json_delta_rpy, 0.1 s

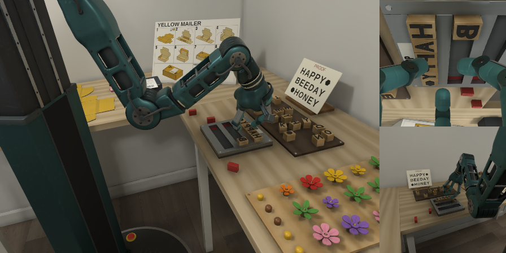R 440 133 916, -18 36 -91, -98 3 20, 37, tips 0 -28 152, 24 14 152, -22 13 152. Base. Camera 434 -594 1317, -19 85 -49, 98 17 -9

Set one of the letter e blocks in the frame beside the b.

{"arm": {"position": {"x": 6.2, "y": 20.5, "z": -0.1}, "rotation": {"roll": 0.0, "pitch": 0.0, "yaw": 0.3}, "grip": 0.26}}
